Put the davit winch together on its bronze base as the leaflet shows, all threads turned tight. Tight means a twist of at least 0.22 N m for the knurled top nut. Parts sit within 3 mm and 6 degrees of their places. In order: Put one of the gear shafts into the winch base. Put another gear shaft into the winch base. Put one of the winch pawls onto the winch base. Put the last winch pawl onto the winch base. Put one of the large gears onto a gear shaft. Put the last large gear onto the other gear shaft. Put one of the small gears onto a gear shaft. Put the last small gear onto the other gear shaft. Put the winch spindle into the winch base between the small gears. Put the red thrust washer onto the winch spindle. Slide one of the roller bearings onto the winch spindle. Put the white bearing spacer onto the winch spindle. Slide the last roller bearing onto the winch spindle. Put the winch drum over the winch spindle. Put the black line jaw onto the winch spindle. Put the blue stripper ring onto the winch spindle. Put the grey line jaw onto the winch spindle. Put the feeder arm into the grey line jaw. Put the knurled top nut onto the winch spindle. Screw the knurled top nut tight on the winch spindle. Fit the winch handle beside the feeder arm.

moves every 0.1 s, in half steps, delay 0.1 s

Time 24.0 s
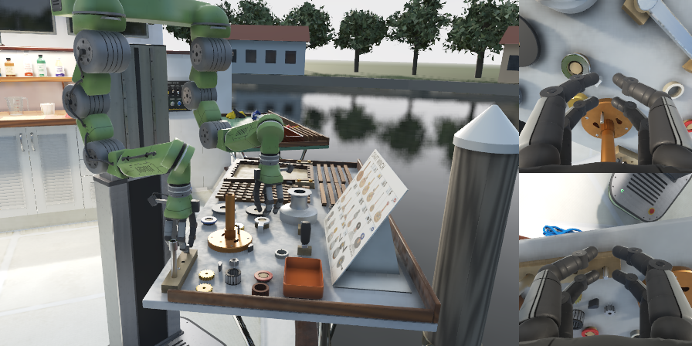C517 R448623502500600502520498598018t518483647i518517647m482517646r482483647e384572543 L507613547500600500548500412016t518516647i518484647m482483647r482517647e461566607

Rt500505500i500495500m500495500r500505500
R498500502t500505500i500495500r500505500
Rt500505500i500494500m500495500r500505500
Rt500505500i500494500m500495500r500505500
Rt500505500i500494500m500495500r500505500
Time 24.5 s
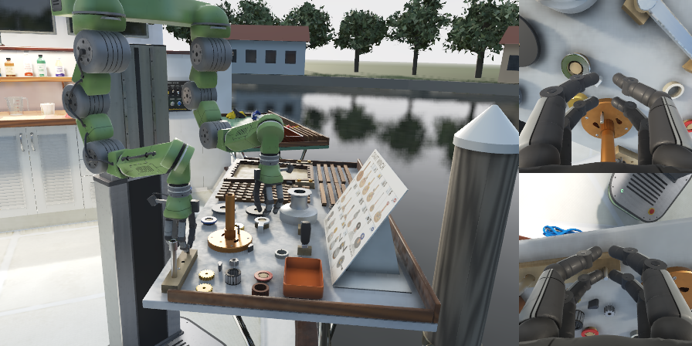C517 R448623502500600502520498598004t518490647i518510647m482511647r482489647e384572543 L507613547500600500548500412016t518516647i518484647m482483647r482517647e461566607

Rt500505500i500494500m500500499r500501500
Rt500501499i500497498m500497498r500504498
R498496502t500505497i500491495m500489495r500512495
R500476502i500491495r500512495e500486498 Le500502500
R503456505500496500500t500502499i500497498m500494498r500506497
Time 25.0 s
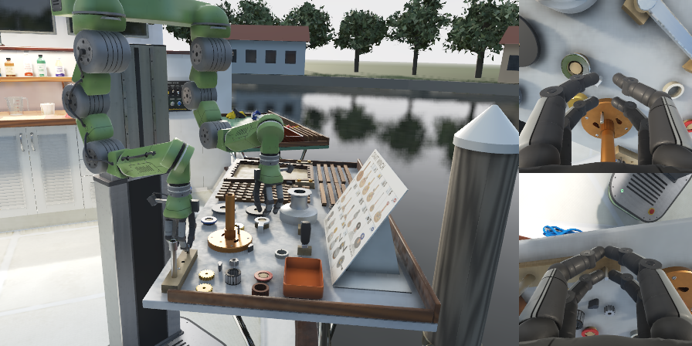C517 R448622502500600502520498598000t518493646i518505646m482510646r482491647e384571543 L507613547500600500548500412016t518516647i518484647m482483647r482517647e461566607

R523454520498474500500i500497499r500506498
R545466541498452500500
R564482559498436500500
R575494565498432500500
R574504564500434500500
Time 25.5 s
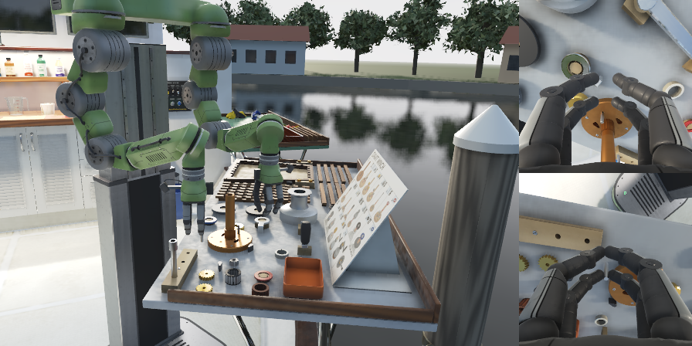C517 R458614511500600500484500599000t518493646i518506646m482510646r482490647e388568540 L507613547500600500548500412016t518516647i518484647m482483647r482517647e461566607

R563510556500442500500
R538518536500464498500
R515522517500484498500
R501516504
hold
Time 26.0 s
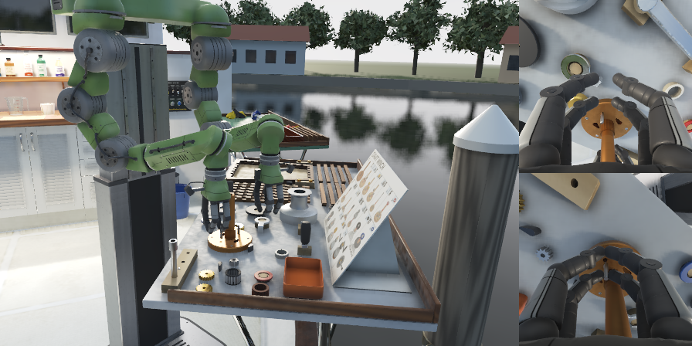C517 R469618521499600499452500587000t518493646i518506646m482510646r482490647e395569538 L508613547500600500548500412016t518516647i518484647m482483647r482517647e461566607

hold
hold
R498500498
R497502495
hold
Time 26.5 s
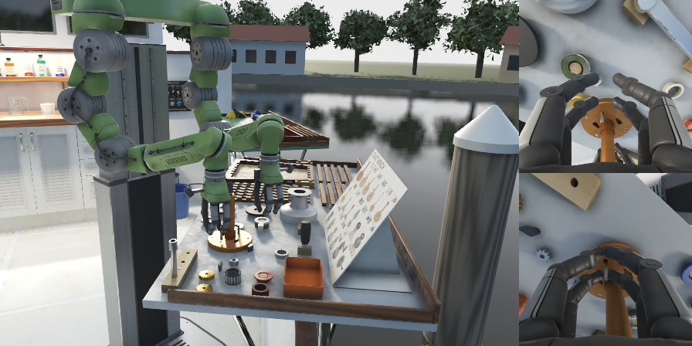C517 R469619520500600500452500588000t518493646i518506646m482510646r482490647e395569538 L507613547500600500548500412016t518516647i518484647m482483647r482517647e461566607

hold
hold
hold
R498500502
R498504502
R498510502
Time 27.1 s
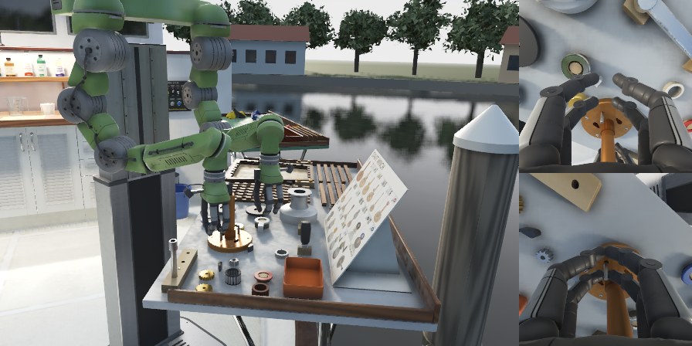C517 R469620520500600500452500588000t518493646i518506646m482510646r482490647e395569538 L507613547500600500548500412016t518516647i518484647m482483647r482517647e461566607

R498512502
R498508502
R498502502500500498500
R498500502
hold
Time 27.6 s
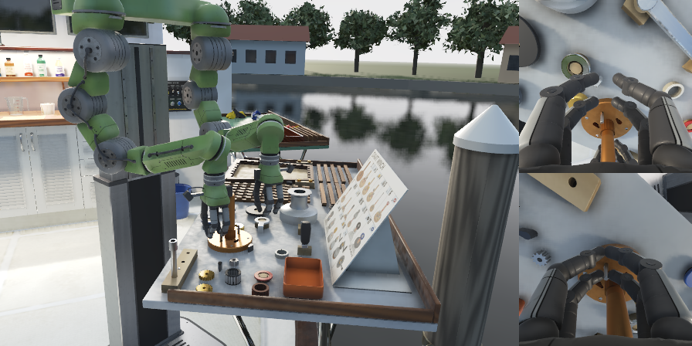C517 R469621520500600500452500588000t518493646i518506646m482510646r482490647e394570538 L507613547500600500548500412016t518516647i518484647m482483647r482517647e461566607

hold
R498504502
R498512502
R498510502t500500499i500499499m500496499r500504498
Rt500496500i500504500m500501500r500499499
Rt500492501i500509501m500505500r500494500
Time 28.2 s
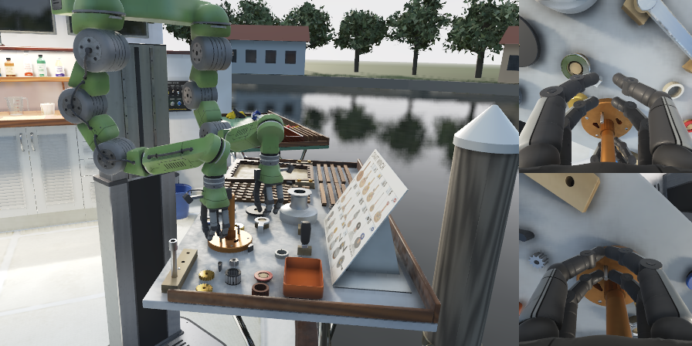C517 R469623520500600500452500588000t518492646i518506646m482511647r482490647e394570538 L507613547500600500548500412016t518516647i518484647m482483647r482517647e461566607

Rt500492501i500510501m500506500r500494500
Rr500494500
R500500500r500497500
Rm500501500
hold
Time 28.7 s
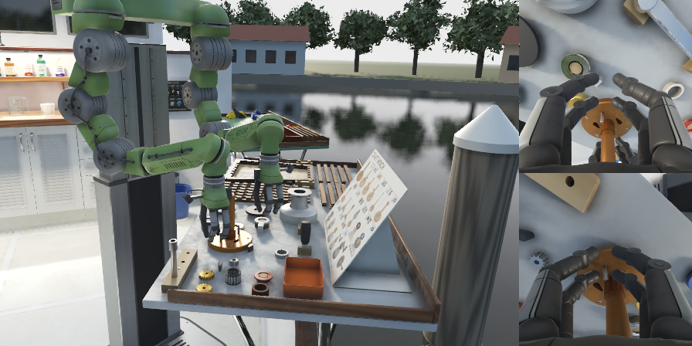C517 R469623520500600500452500588016t518484647i518516647m482517647r482483647e394570538 L507613547500600500548500412016t518516647i518484647m482483647r482517647e461566607

hold
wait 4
R498498502 L498500500
R496482497 L493498482500518500500t500506500i500494500m500494500r500506500
R494458489 L487496459500542500500t500510500i500490500m500491500r500509500
R483450458 L481502438500564500500
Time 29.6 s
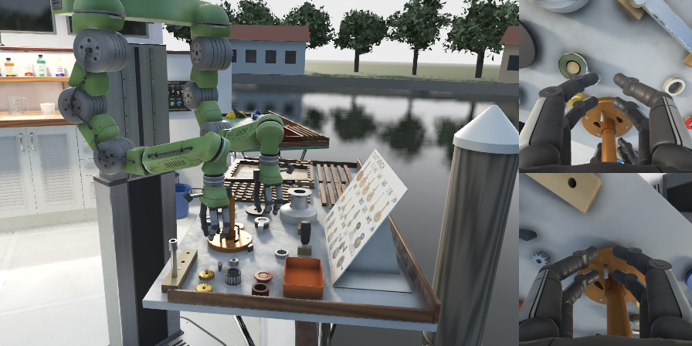C517 R468619519500600500452500588017t518484647i518517647m482517647r482483647e394569538 L506613543500600500536500407026t518521647i518480647m482479647r482521647e462566604

R471458424 L476512422500578500500
R464468406 L473518416498584500500
R466472406 L473518414498584500500
R472486430 L474518418498582500500
R483506460 L475518424498578500500
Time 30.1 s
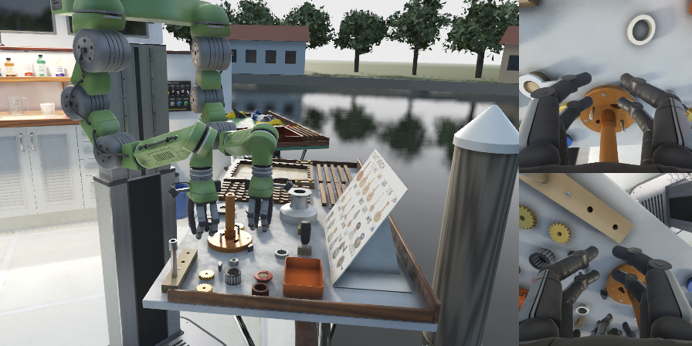C517 R462611499501600501452500588017t518484647i518517647m482517647r482483647e395566536 L501617524500600501472501404036t518526647i518474647m482474647r482525647e466564593

R493512484 L482522446498560500500
L489526470498536500500
L496520489
L496508499498504502500
hold
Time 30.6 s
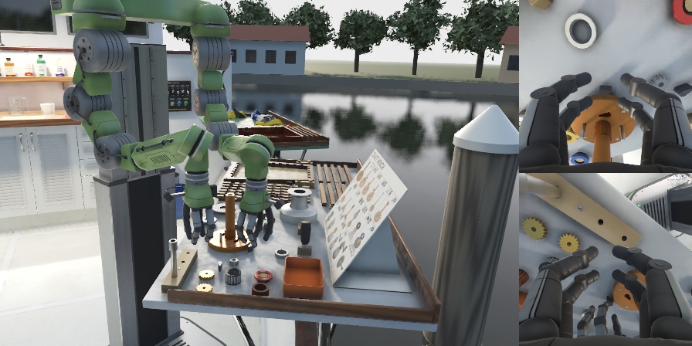C517 R460613496500600500452500588017t518484647i518517647m482517647r482483647e396566535 L498622514500600501439501421036t518526647i518474647m482474647r482525647e468563584

L500498502498500500500
hold
L500500502
L500512502
L502530502
